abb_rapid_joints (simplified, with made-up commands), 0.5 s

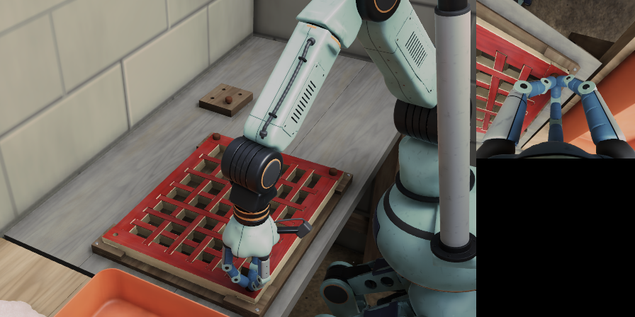R joints -60 24 104 -13 48 -11, 223 419 60, 0 0 -100, 17 99 0, 0, tips 0 -7 145, 7 5 146, -7 5 146. Torso joints 166. Base. Camera -2 1186 889, 25 -78 -58, -95 -31 0
MoveAbsJ [-60.4,23.6,103.9,-13.0,47.6,-11.5], v10, fine, tool0;
g_MoveTo 0.0;
Set_thumb [0.0,-6.8,145.2];
Set_index [7.1,4.7,146.5];
Set_middle [-7.4,4.8,146.1];
Set_torso [165.6];
Set_base [0.0,0.0,0.0];

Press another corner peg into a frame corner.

MoveAbsJ [-59.8,21.3,104.7,-12.7,49.3,-12.5], v40, fine, tool0;
g_MoveTo 24.5;
Set_thumb [0.0,-23.2,146.5];
Set_index [19.7,11.5,146.3];
Set_middle [-20.1,11.7,146.0];
